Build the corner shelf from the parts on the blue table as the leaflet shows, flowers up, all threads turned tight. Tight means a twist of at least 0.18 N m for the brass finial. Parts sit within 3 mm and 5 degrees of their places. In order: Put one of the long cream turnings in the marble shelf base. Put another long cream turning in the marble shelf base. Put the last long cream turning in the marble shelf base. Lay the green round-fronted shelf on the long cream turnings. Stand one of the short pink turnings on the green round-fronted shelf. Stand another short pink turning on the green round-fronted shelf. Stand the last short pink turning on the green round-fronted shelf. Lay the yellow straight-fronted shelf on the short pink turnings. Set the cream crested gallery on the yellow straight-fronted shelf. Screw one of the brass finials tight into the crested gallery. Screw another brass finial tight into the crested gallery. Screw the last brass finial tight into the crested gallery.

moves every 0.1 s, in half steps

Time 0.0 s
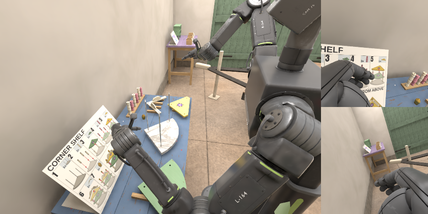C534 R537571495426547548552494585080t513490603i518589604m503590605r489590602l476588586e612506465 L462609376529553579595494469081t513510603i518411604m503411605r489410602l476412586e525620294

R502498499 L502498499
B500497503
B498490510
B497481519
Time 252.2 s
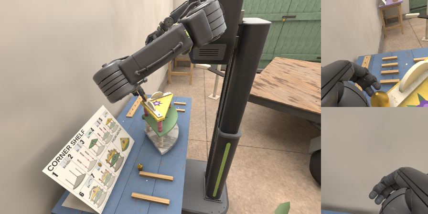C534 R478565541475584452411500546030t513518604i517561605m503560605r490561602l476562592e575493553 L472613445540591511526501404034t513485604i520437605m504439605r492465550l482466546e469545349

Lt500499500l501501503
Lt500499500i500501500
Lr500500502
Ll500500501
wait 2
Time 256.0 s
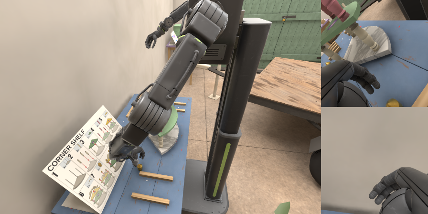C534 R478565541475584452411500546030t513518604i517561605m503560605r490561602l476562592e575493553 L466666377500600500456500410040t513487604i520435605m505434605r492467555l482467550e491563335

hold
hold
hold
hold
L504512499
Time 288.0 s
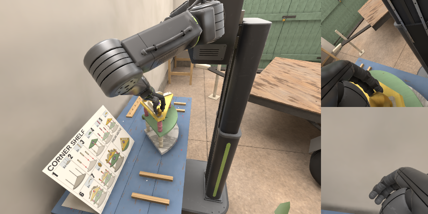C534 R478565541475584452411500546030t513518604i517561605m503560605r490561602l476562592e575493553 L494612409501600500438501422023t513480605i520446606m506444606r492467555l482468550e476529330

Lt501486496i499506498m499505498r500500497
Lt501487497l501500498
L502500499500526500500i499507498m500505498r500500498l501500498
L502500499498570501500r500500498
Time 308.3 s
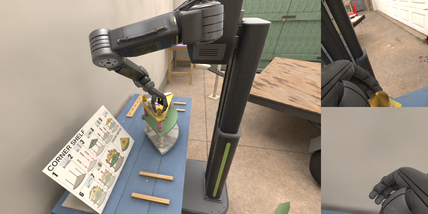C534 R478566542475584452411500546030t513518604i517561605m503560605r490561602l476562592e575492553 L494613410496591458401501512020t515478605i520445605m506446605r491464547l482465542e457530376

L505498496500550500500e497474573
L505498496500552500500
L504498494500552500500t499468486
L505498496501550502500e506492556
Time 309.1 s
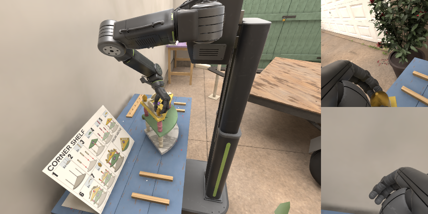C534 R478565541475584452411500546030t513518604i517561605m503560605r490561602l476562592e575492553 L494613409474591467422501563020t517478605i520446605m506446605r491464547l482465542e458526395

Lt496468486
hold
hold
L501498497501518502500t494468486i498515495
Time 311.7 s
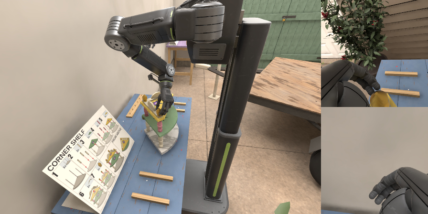C534 R478565542475584452411500546030t513518604i517561605m503560605r490561602l476562592e575492553 L494613409462591483459500591036t515485604i519437605m505436605r492465550l482466545e462524407

Lt498499500m500501500r500500503l501502503
Lr500500502l501501502
Lr500500502l501501502
hold
Ll500500501
Lr500500501
hold
Rt500497501i501504501m500502501r500499500 Ll500499501
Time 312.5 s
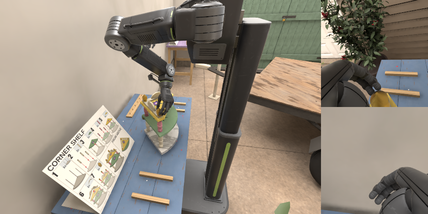C534 R478565541475584452411500546030t513518604i517561605m503560605r490561602l476562592e575492553 L494613409462591483459500591034t513484604i520438606m505437605r492466555l482468549e462524407

Rt500489502i501512502m500509502r500489494l501495499
Rt500479500i502522500m501519501r501477481l504480491
Rt500476498i502522498m502525499r502475464l506471475
Rt500482497m502521498r500485462l505477462
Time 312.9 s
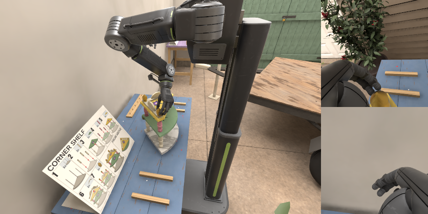C534 R478565541475584452411500546075t513496605i519584606m505582606r490535575l482537576e575492553 L494613409462591483459500591034t513484604i520438606m505437605r492466556l482467550e462524407

Ri501508498r500495476
Rr500501490l500499483
Rm500501500r501500496
Rr500501497l500501497
Rr501500498
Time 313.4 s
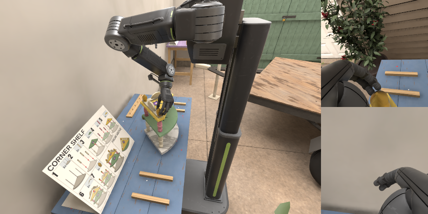C534 R478565541475584452411500546080t513490603i520589604m505590605r491534557l482533551e575492553 L494613409462591483459500591034t513484604i520438606m505437605r492466556l482467550e462524407

Rt500502501i500499501m500499500 Li500499500m500499500
R500508489503496501500t500511501i500491501m500494500 L504488499t500503500i500497500m500497500
R496524478504492500500t500516501i500485501m500488500 L506472498e500476504
R491548463509482501500i500488500m500488500 L505450496500496500500e495454498
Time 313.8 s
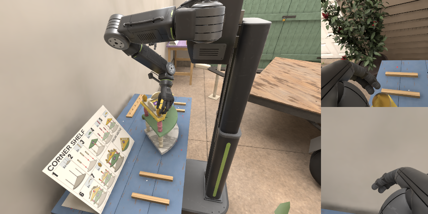C534 R477568540477585453410499543065t513502605i520577606m505581605r492534556l482533550e574493553 L495610409462591483459500591039t513486604i520435606m506435605r492466556l482467550e462523407

R484574446513474501500t500511500i500490500m500488500 L502432493500488500500e491440486
R479594431518468502500i500490500m500488500 L496434489500476500500e485440465
R478604423520464503500t500507500i500495500m500489500 L487452481500464500500e485448454
R477610419520462503500i500496500m500495500 L482472475498458501500e489456457
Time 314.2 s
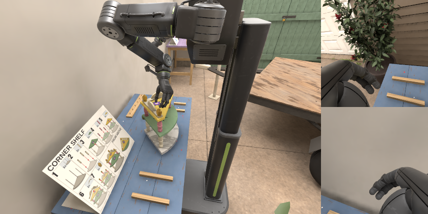C534 R474584529484589458403495525044t513511605i520568605m505568605r492534556l482533550e568508557 L494600407465591478446500584040t513487604i520435606m506434605r492466556l482467550e460513403

R476612417522460502500t500502500i500499500m500500499r500500499 L479484472498454501500e490464455
R478614417522460502500t500509499i500494499m500497499r500500498l500500499 L477488472500452500500e488470445
R478614418522460502500t500501500i500498500m500498500r499500500l500499500 L477490472500452500500
R478614418520460503500t500507499i500496500m500496500r500500499l500500499 L476492470500452500500
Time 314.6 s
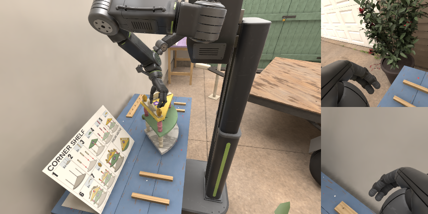C534 R470604516492594466400492500036t513516604i520564605m505565605r492534555l482533550e561531557 L490598403472591469425500566040t513487604i520435606m505434605r492466556l482467550e458507394

R479614420520460503500t500497500i500502500m500500501r500500501l500500501 L478492470500454500500
R480616422523460504500 L476492470500454500500
R479618425523460504500i500502500 L476492470500454500500
R481620426522460502500 L476492470500452500500e502492431
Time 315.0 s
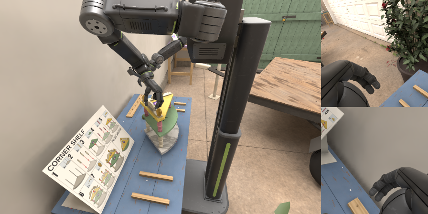C534 R466625503497597477403492476039t513514604i520566605m505565605r492534556l482533550e552550550 L486597398482591462410500543040t513487604i520435606m506434605r492466556l482467550e456506381

R480620429522460502500 L476492470500452500500e505490432
R482622434522462502500 L476492470500454500500
R484624440522462502500 L476492470500454500500
R487624443520462503500e418548434 L476492470500454500500
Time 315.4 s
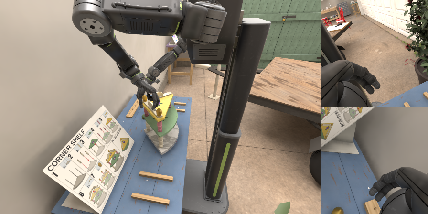C534 R463647493501599489412495453039t513514604i520566605m505565605r492534556l482533550e540563540 L482595393493591459401500517040t513487604i520435606m506434605r492466556l482467550e458504369

R489620447520462503500e412538430 L478492470500452500500e515506424
R489600457518468504500 L478492470500452500500
R491576469514476503500 L478492470498454501500
R496548482510484503500 L476492470498454501500
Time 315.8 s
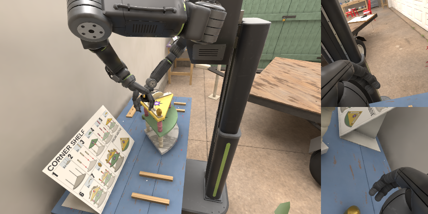C534 R461663486500600498422499438039t513514604i520566605m505565605r492534556l482533550e527569529 L478594388505591458401500489040t513487604i520435606m506434605r492466556l482467550e460505356

L477492472498454501500
L477492472500454500500
R502500499 L479492472500454500500e526502443
L478492470500454500500e530502442
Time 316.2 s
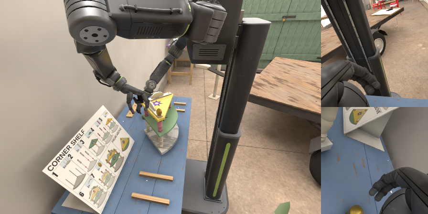C534 R461665485500600500423499436039t513514604i520566605m505565605r492534556l482533550e524570527 L474593384516591461407500462040t513487604i520435606m506434605r492466556l482467550e465505345

L478492470500452500500e529508447
L476492470500452500500e535514440
L476492470500454500500e536520442
L478492470500454500500e538520446
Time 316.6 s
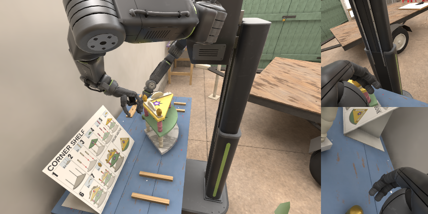C534 R461665485500600500423500436039t513514604i520566605m505565605r492534556l482533550e524570527 L470592379527591467422501438040t513487604i520435606m506434605r492466556l482467550e471507335

L478492470498454501500e540520447
L481492473498458501500e537522455
L485492478498466501500e531522463
L490494484500476500500e520514478
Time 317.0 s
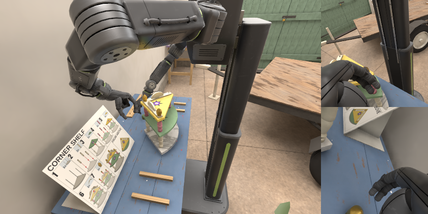C534 R461665485500600500423500436039t513514604i520566605m505565605r492534556l482533550e524570527 L467590374534591474438500421040t513487604i520435606m506434605r492466556l482467550e477510326

hold
hold
hold
hold
hold
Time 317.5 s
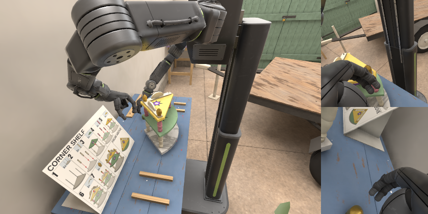C534 R461665485500600500423499436039t513514604i520566605m505565605r492534556l482533550e524570526 L466590374535590475441501419040t513487604i520435606m506434605r492466556l482467550e479511324

hold
L505498502
hold
hold
L503498501
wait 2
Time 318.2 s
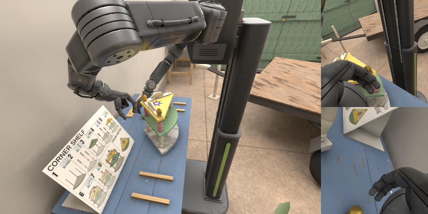C534 R461665485500600500423500436039t513514604i520566605m505565605r492534556l482533550e524570526 L466590374535591475441500419040t513487604i520435606m506434605r492466556l482467550e479511324

R502510499 L503498501
R502524499
R502540499502500499500
R502548499
